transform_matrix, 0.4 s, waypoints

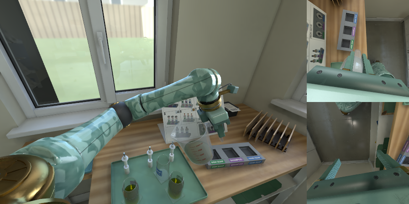R 521 -208 217, 0 0 -100, 35 94 0, 110. L 575 131 257, 32 -31 -89, -70 -71 0, 22. Base. Head 43 28. Camera 156 62 566, 64 60 -48, 68 -73 0
right matrix: -0.938 0.347 -0.001 0.521 0.347 0.938 0.001 -0.208 0.001 0.001 -1.000 0.217; gripper: 0.110
left matrix: 0.636 -0.701 0.322 0.575 -0.628 -0.713 -0.311 0.131 0.448 -0.005 -0.894 0.257; gripper: 0.022
base: 0.000 0.000 0.000
head: 0.754 0.495

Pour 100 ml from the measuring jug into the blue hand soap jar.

right matrix: -0.938 0.347 0.000 0.521 0.347 0.938 0.001 -0.207 0.000 0.001 -1.000 0.218
left matrix: 0.501 -0.720 0.480 0.557 -0.525 -0.694 -0.493 0.136 0.688 -0.005 -0.726 0.259; gripper: 0.000
